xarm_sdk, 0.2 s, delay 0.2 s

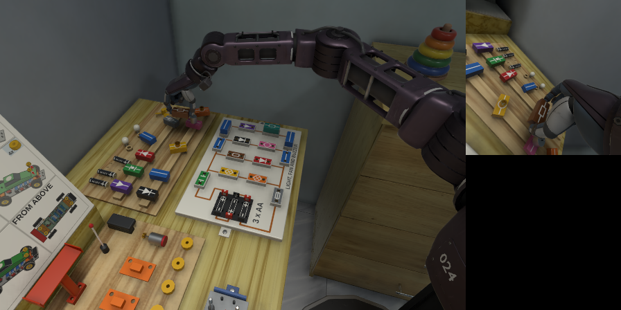R 548 -510 106, 0 0 -100, 99 -17 0, 27, tips 12 12 104, 12 65 105, 5 37 53, -8 35 47, -18 35 43. Base. Camera 427 133 568, -3 -72 -70, -100 2 2
arm.set_servo_cartesian([548.0, -510.4, 106.3, 180.0, 0.0, 80.3])
arm.set_gripper_position(286)
arm.move_thumb(12.4, 11.6, 104.5)
arm.move_index(12.3, 65.1, 105.4)
arm.move_middle(5.4, 37.4, 53.1)
arm.move_ring(-8.1, 35.0, 47.3)
arm.move_little(-18.4, 35.2, 42.5)
base.move(0.0, 0.0, 0.0)

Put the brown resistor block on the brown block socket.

arm.set_servo_cartesian([547.3, -509.3, 106.7, 180.0, 0.0, 80.3])
arm.set_gripper_position(126)
arm.move_thumb(13.4, 25.2, 102.4)
arm.move_index(13.6, 52.3, 103.5)
arm.move_middle(5.4, 36.9, 53.7)
arm.move_ring(-8.2, 35.2, 47.1)
arm.move_little(-18.2, 35.3, 42.3)
base.move(-47.4, 95.0, -4.3)
